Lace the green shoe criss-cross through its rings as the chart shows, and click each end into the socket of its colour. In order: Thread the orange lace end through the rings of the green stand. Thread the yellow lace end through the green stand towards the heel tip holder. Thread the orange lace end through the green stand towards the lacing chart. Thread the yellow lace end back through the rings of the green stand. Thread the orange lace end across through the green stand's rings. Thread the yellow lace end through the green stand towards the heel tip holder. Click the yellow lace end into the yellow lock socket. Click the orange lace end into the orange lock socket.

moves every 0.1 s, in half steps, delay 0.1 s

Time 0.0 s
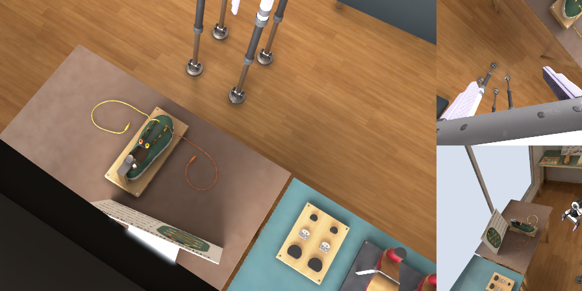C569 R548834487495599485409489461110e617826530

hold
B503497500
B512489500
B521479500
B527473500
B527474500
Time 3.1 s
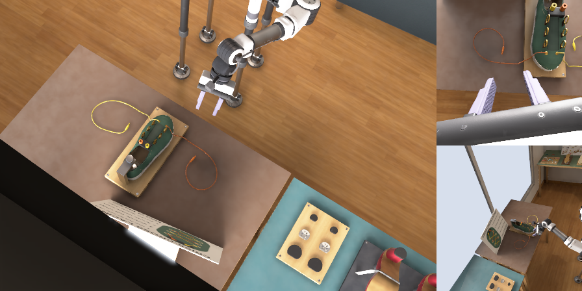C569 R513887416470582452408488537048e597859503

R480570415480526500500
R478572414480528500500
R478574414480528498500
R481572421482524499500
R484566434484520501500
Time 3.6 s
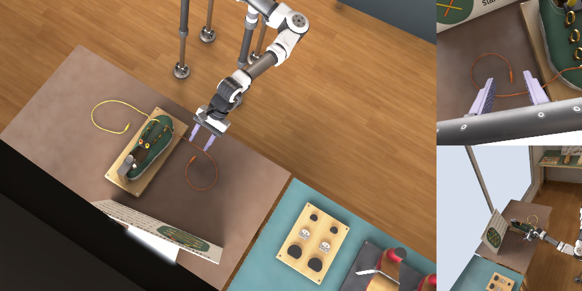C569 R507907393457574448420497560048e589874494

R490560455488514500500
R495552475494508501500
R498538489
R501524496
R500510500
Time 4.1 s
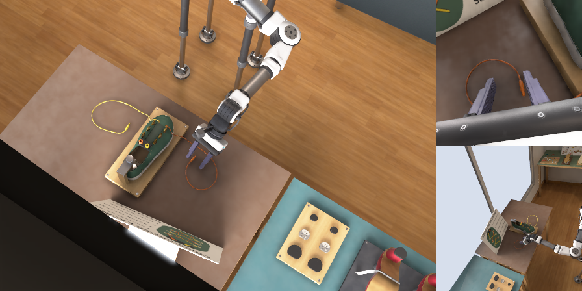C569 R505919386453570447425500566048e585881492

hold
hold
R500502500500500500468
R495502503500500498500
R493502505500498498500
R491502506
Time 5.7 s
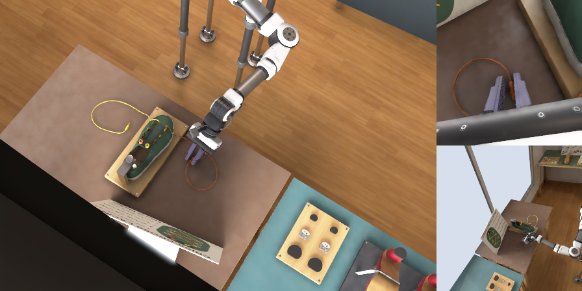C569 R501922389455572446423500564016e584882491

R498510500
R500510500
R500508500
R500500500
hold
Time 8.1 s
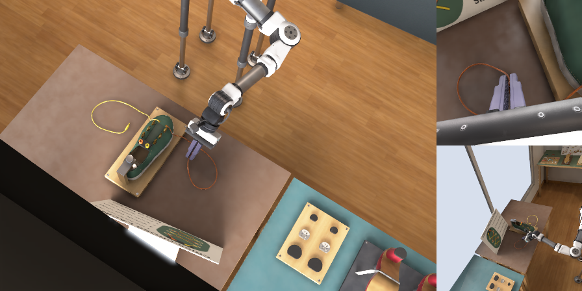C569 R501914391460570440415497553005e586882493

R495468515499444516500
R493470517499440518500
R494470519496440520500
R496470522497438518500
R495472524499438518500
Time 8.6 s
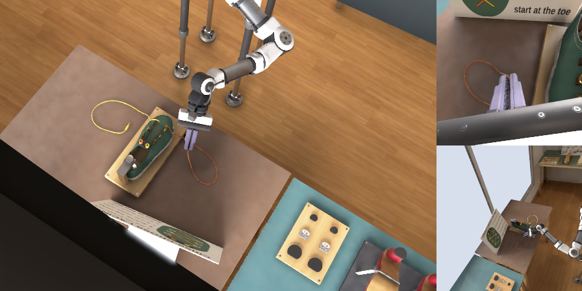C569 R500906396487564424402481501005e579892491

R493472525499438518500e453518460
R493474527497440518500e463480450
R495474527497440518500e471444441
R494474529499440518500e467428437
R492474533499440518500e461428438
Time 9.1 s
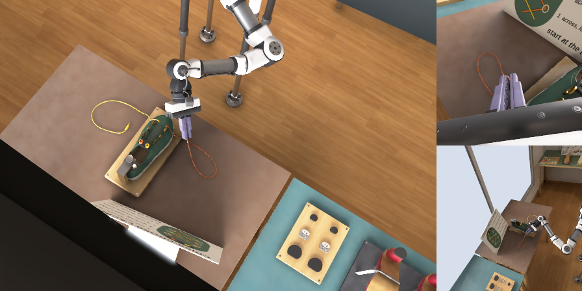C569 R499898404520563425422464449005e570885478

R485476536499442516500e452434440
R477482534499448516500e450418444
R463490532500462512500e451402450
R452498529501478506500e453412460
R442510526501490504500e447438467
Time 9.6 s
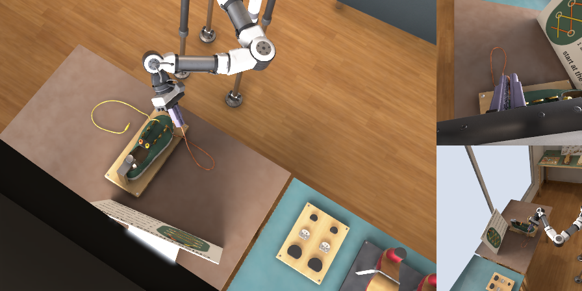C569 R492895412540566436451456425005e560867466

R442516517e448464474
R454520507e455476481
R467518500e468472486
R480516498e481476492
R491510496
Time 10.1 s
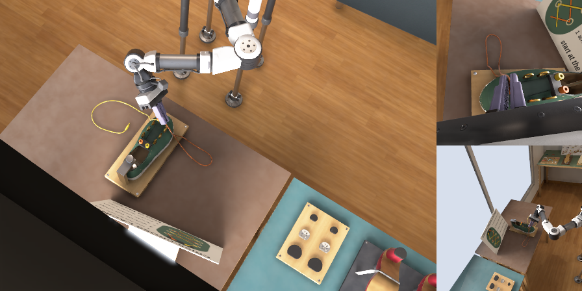C569 R480900415541567437453456423005e547854459

hold
R500502500
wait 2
R500502498
R501506496500502500500e500478502
R501510496e500468500
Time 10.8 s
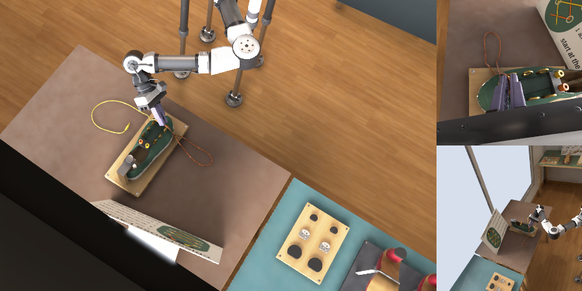C569 R479901414540567437453456423005e546852459

R501508496500504500500e502474502
R501506496e502486500
R497506495e496496499
R493502493e492496498
R493504493e494506497
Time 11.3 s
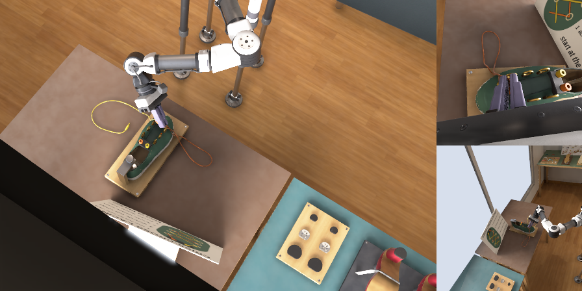C569 R479902413539567437452456424005e546848459

R493500495
R494502501
R491504504
R491498506
R491498506500500502500
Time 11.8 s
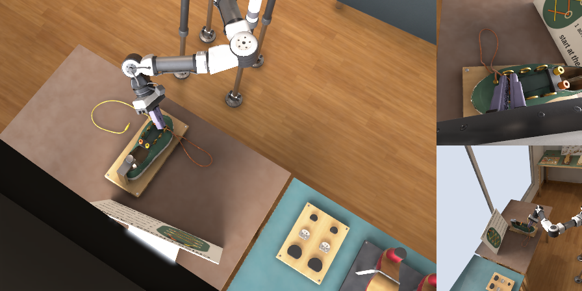C569 R477903413539567437452456424005e544849458

R491500506502502502500
R491502504506506509500
R493504503513510519500
R493504503514512521500
R493502505509510516500
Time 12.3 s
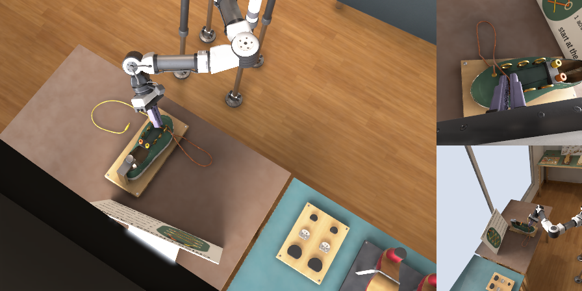C569 R475903414529574439452456424005e549852460

R493500505504506511500
hold
hold
hold
R498500500502500500510
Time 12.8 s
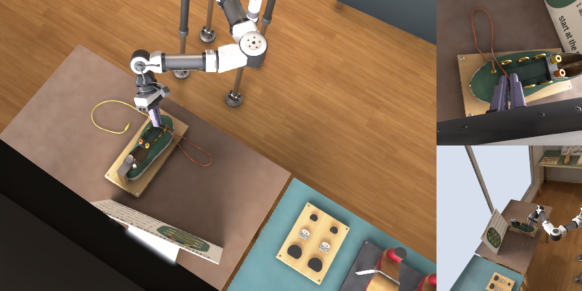C569 R474903415522577441452455424005e552853461

R498500500502500500509
hold
hold
hold
hold
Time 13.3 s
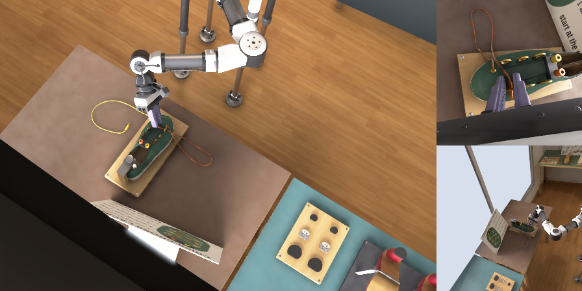C569 R474903415522578441452456424014e551853460

R502496500
R503488505
R502480511501502504500
R497480514508508512500
R489488516516514523500
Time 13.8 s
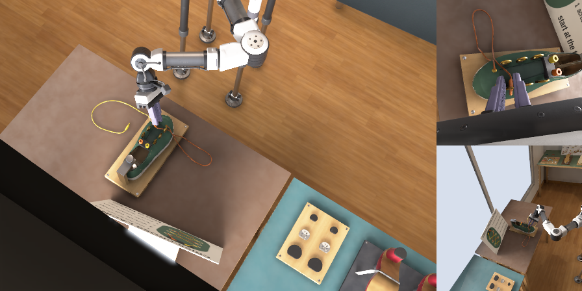C569 R474900416519579442452456424014e553852461

R479502516525522537500
R475508515525524539500
R480506510520518532500
R487504506512512521500
hold
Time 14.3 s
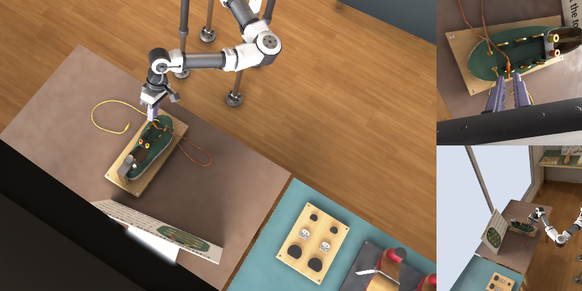C569 R469900420484590459452456424014e565863468

R498500500
hold
R500500500
R500504498
R499514496
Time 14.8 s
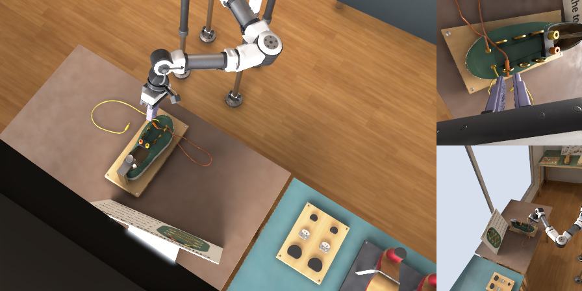C569 R468901420483589459452456424014e565863468

R497520495502500500500
R495520493
R497516495500500502486
hold
R500502500
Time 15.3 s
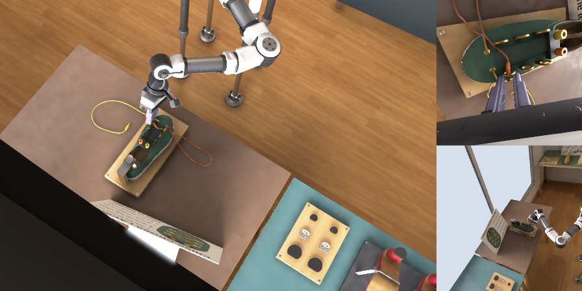C569 R468905419482590459452456424010e564866468

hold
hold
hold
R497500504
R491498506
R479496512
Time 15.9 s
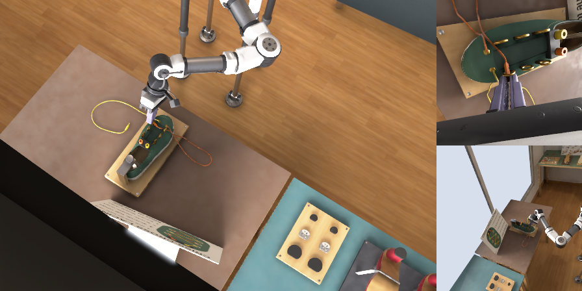C569 R467905419482589459452456424005e564865468

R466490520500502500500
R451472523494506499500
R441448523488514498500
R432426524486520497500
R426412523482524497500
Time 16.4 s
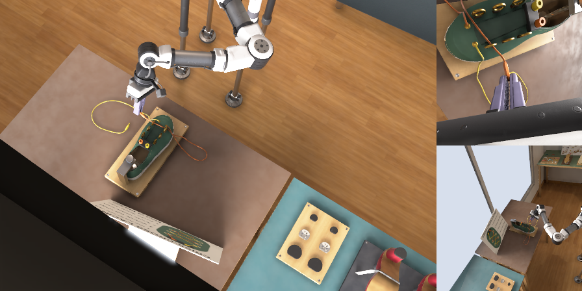C569 R453894425479587455445451432004e554859462

R424406524480526496500
R424404524480526496500
R426406523480526496500
R427408521480526496500
R427408521480524498500
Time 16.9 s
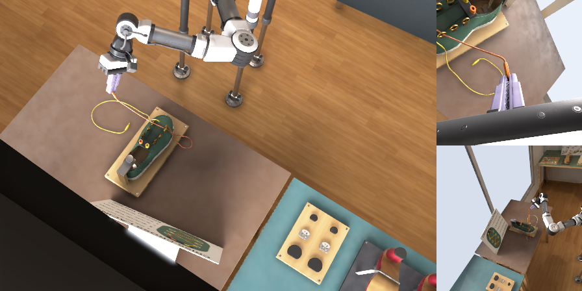C569 R433868431470578445429444458003e539843457

R427406521480526498500
R427404521480526496500
R427404521480526496500
R427404521480526498500
R429406521480526498500
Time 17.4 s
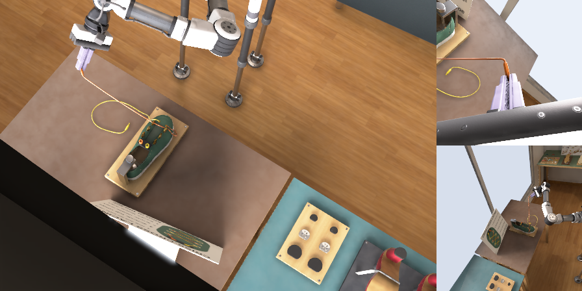C569 R415845436460570441421441484003e526831457

R429406519480526498500
R431410517480524498500
R444426514484520499500
R462448509488514498500e465496503
R479472504494508499500e472512497
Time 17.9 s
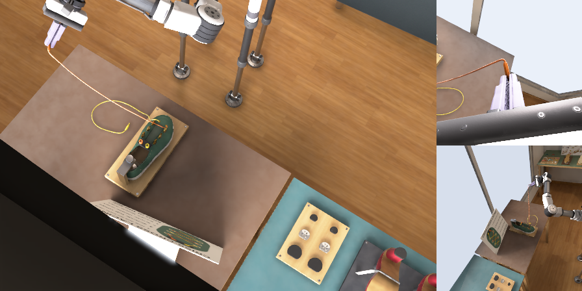C569 R397821441448561440419443513003e510819460

R492492500e488510498
hold
R502498502498500502500
hold
hold
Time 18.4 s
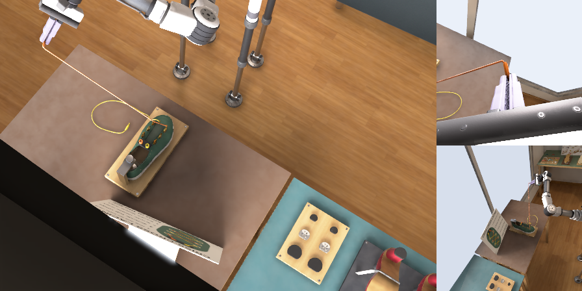C569 R396820441447560440419443514003e508821460

R501520496501504496500
R502542490502508492500
R504572480502512488500
R507600473503516484500
R510618467506520481500
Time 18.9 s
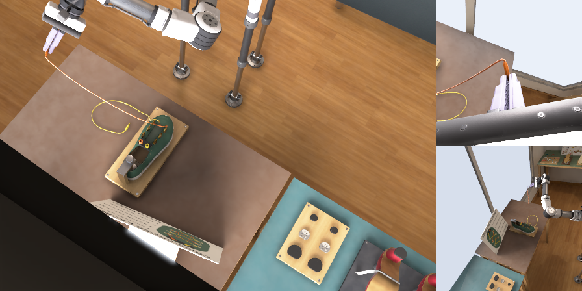C569 R397835438448565445416450521003e512828457

R511626465506520479500
R511628465504520478500
R510628467504522478500
R510626467504522478500
R511626465504520478500
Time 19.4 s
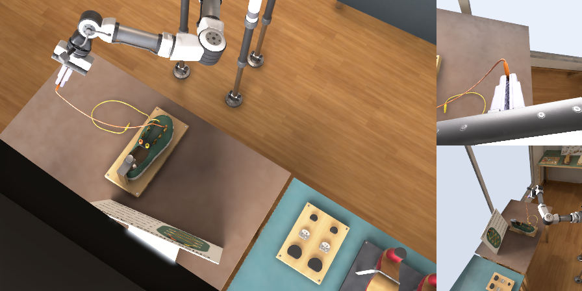C569 R399867430452577458413465535003e516841454

R511622465504520478500
R508618467504520478500
R499610475504522478500
R487600485504522478500
R473586505505522476500
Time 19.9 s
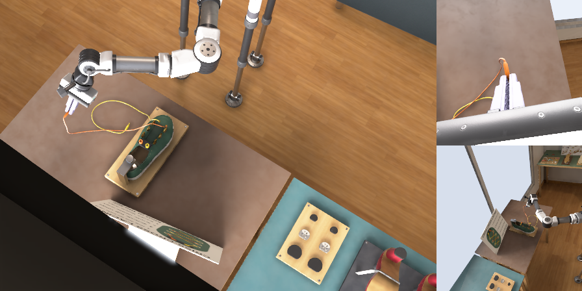C569 R400899422461587470416480551003e514854453

R465572524505524476500
R474564538505526476500
R492560543505524476500
R507554538506520479500
R517544528506518481500
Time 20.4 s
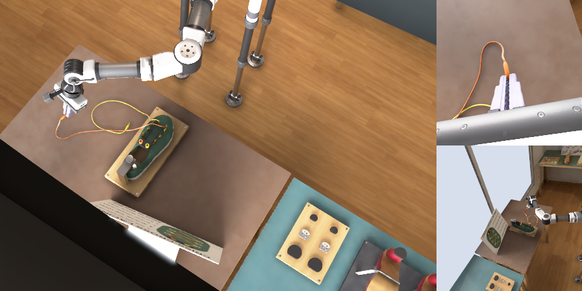C569 R395918430476595481428495569003e500859455

R519532518503512486500
R514520511502508492515
hold
R502502500
hold
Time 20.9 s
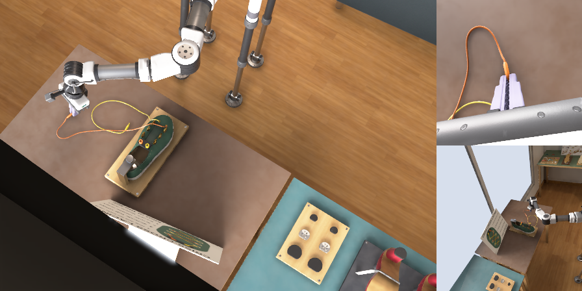C569 R398924433483597485434500575007e498860455

hold
hold
hold
hold
R500488500
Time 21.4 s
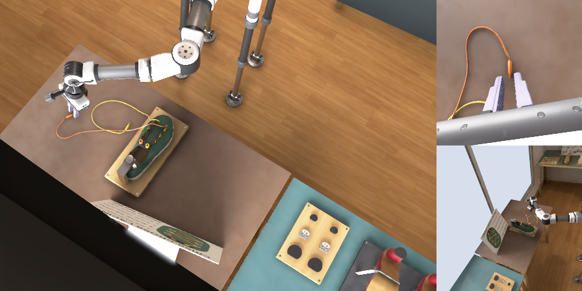C569 R398924433483597485434500575018e498860455

R504476499498498500512
R524466492493494503500
R548462485488490510500
R579470472479482516500
R604482465472474521500e627502496
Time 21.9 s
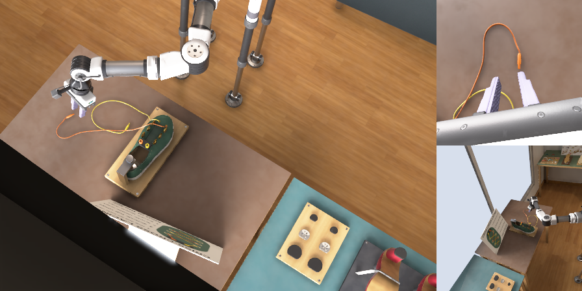C569 R408916430478594474427502569030e512856453

R615490461469472523500e639506506
R615494461469472523500e633514517
R613498463470472521500e623518526
R602500467472476519500e604526532
R574514477481482515500e570532528
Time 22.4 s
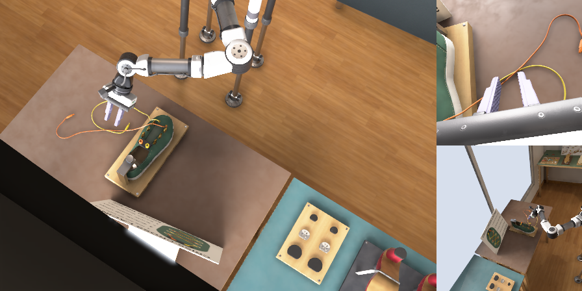C569 R439914420470576442412501547030e547861459

R543528488488490508500e539532520
R520534494e515524509
R507524497498498500500e502514502
R502514498e498506500
R500504500
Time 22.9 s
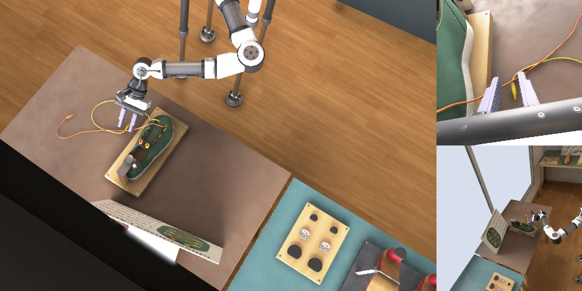C569 R444920418471571437409500542030e552866462

hold
hold
R500502502500502500486
R499502506502506500500
R500504508502506498500
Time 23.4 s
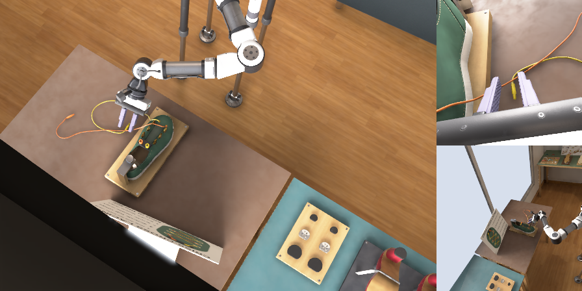C569 R444920418470572437410500543030e552866462

R500506508502506498500
R499508504
R500508500
R498508498
R497506495
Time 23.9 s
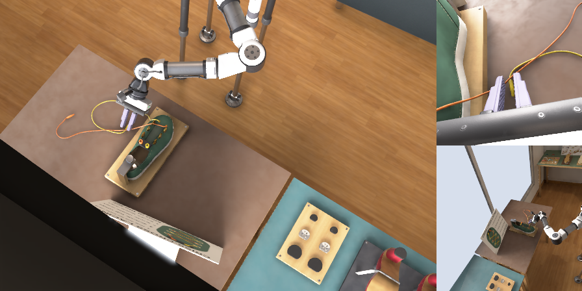C569 R444922419468573439411500546016e553866462

R495506493
R497506495
R498506498
R500506498
R500508498
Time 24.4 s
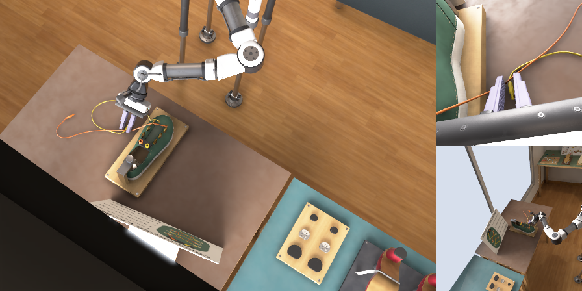C569 R444923418468573439411500546016e552867462

R500500500
hold
hold
hold
hold
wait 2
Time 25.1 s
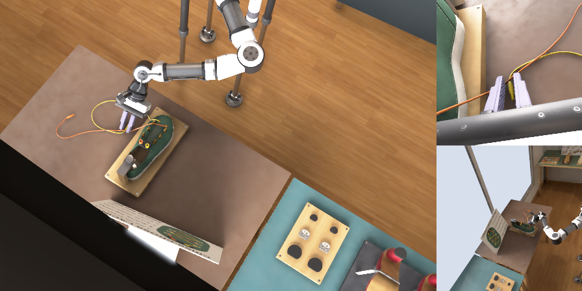C569 R444923418468573439411500546016e552867462

R500500500500500500484
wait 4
R500502500
hold
hold
R501494504
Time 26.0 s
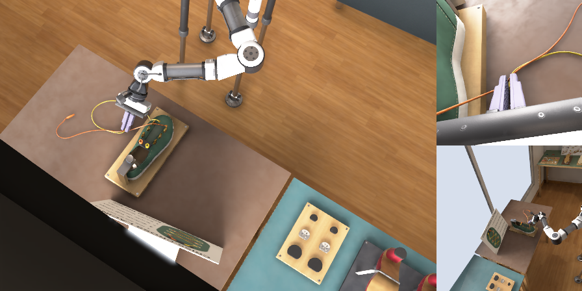C569 R444923418468573439411500546005e552867462

R504486511
R510470520
R515460527
R514466523
R507476516
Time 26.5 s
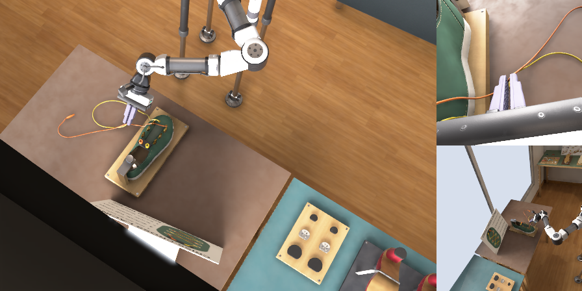C569 R446917423468572439411500546005e555865463

R502490509
R502498502
hold
hold
R503496507509500496500
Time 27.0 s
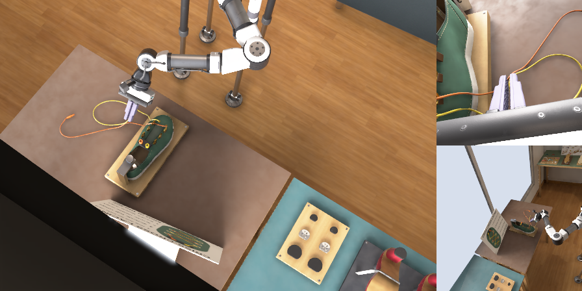C569 R447914424468573439411500546005e556863463

R507490518520500490500
R512480531532500480500
R518470544541500475500
R520454547535498478500
R521444539523500486500
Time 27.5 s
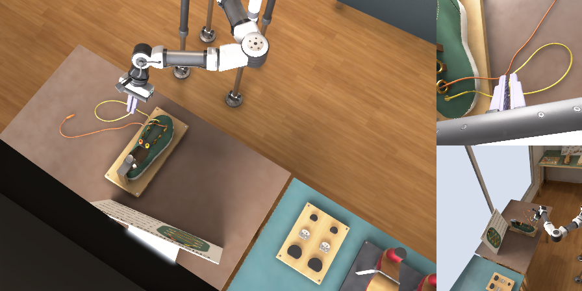C569 R451909432481589460412502547005e553855461

R517450528514500492500
R511466514
R505484507
hold
R500500500
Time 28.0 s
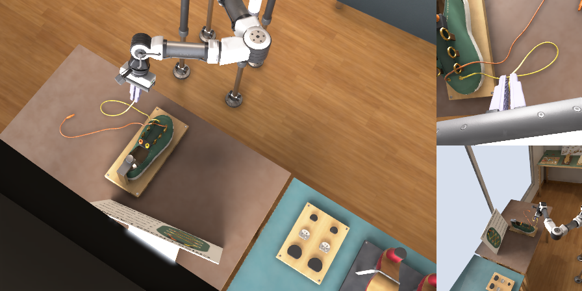C569 R454900437485593467412503547005e553847462

hold
R500500500498502500500
R498498498496508501500
R499496496493518503500
R502494492489534506500
R504494491484548509500
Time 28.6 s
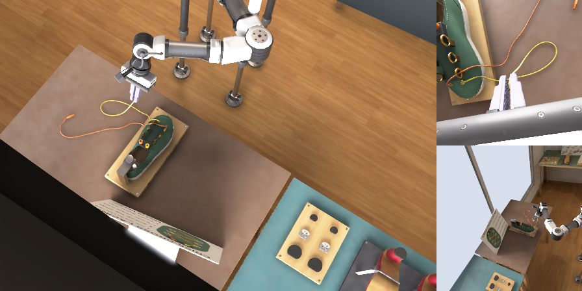C569 R454899436478591464419504559005e557848463

R503492493482556511500
R503492493482560511500
R505492495480562510500
R509492496479562512500
R511492496479562512500
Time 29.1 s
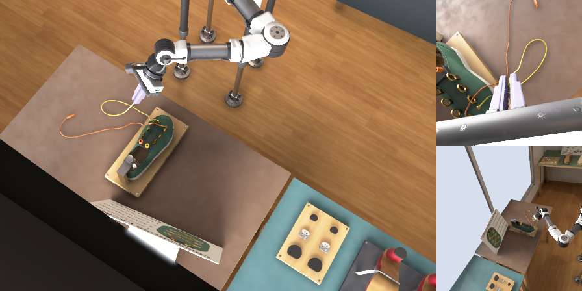C569 R455897435450581469462512592005e573856473

R511492496480560510500
R513494496480560510500
R515496499480560510500
R517496497480560510500
R519496498480560510500
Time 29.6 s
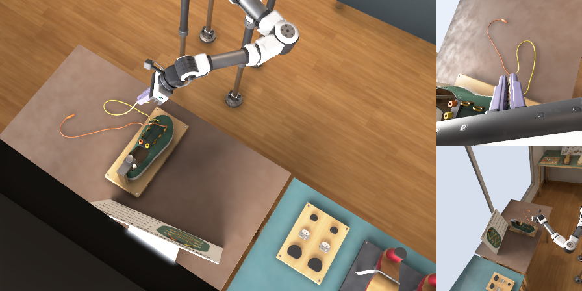C569 R458895434430571487510527596005e580864481

R523498496482558509500
R528500491482552509500
R537504479487538506500
R546508464493522503500
R547512458496510501500
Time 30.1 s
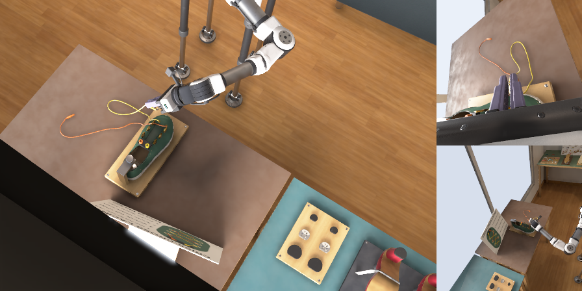C569 R468895429424564511547543577005e578876482

R541516457
R528520463
R514522470
R506516481
R502510490
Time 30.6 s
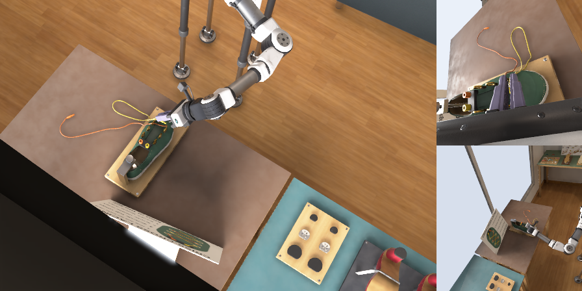C569 R474900420424564511548544576005e577879482

hold
hold
hold
R498500498
R497502495500502500500
R495502493
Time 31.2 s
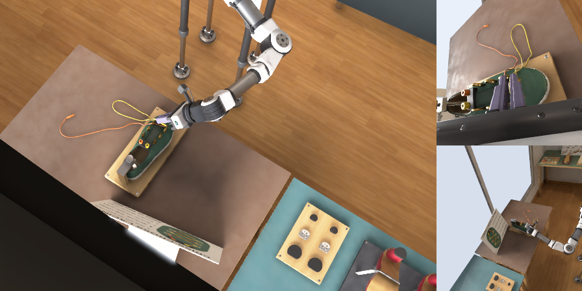C569 R474901419424564511548544576005e576879481

R495502493
R496502491
R496502491
R496504491
R496504491
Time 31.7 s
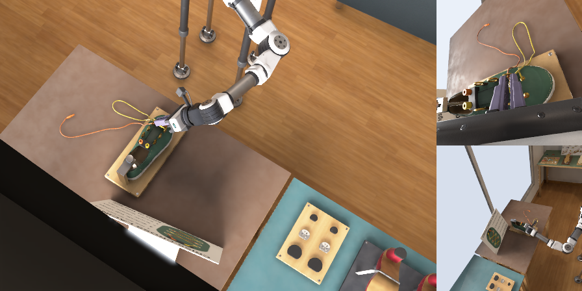C569 R473902417424564512549544575005e574879479

R499502494
R503500494
R507500495
R509500496
R511500494500500498500
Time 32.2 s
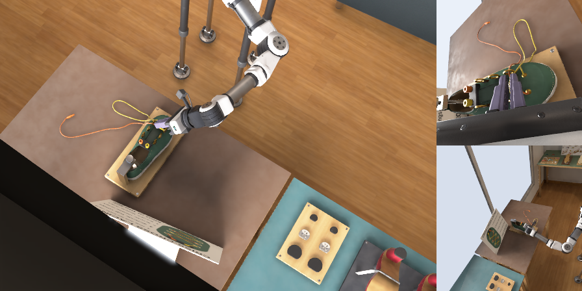C569 R474902415424564512549544575005e574878479

R509500494
R507500493494496491500
R505502493487488481500
R509502494486486479500
R500498502505504507500
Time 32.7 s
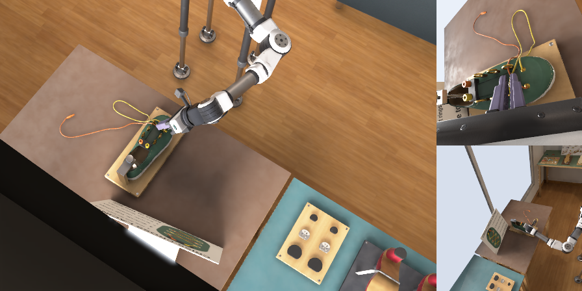C569 R475902414431573503549544575005e576873479

hold
hold
hold
hold
hold
